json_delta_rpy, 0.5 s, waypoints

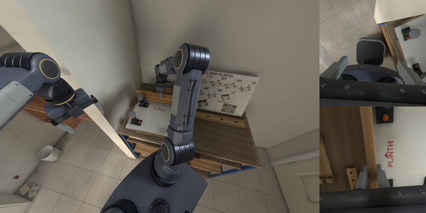R 405 -477 134, 0 0 -100, -49 87 0, 16. L 377 -15 366, 0 0 -100, 0 -100 0, 110. Base. Head -46 52. Camera 25 -57 727, 42 -44 -79, -73 -69 0

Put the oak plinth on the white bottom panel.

{"right": {"position": {"x": 0.7, "y": -2.6, "z": -17.2}, "rotation": {"roll": 0.1, "pitch": 0.1, "yaw": -0.1}, "grip": 0.00}, "left": {"position": {"x": -0.1, "y": 0.1, "z": 0.1}, "rotation": {"roll": -0.1, "pitch": -0.1, "yaw": 0.0}}, "head": {"pan": 0.1, "tilt": 0.0}}
